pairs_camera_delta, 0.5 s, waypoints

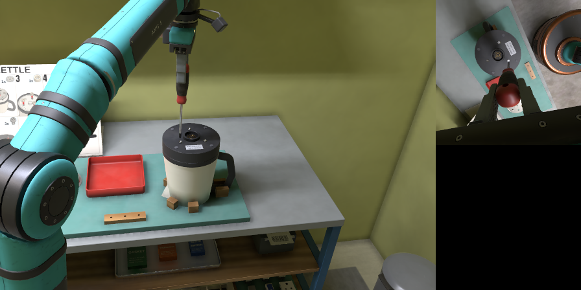R -84 -167 995, -7 84 54, -5 54 -84, 31. Base. Camera 811, 7 -84 -54

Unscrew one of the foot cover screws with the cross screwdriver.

position x=-1 y=+1 z=-2 rotation rx=-4.3 ry=+57.8 rz=+36.9 grip=-9 | base forward=+0 left=+0 turn_left=+0.0
